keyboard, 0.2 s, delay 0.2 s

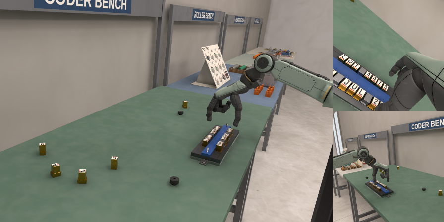R 255 381 1131, 3 100 0, -92 2 40, 55, tips 20 6 149, 20 109 150, 8 52 89, -13 49 80. Base. Camera 1323, 3 31 95, 100 -9 0

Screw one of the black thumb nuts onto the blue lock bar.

> a21 s40 x24 thumb 0 6 0 index 0 -7 0
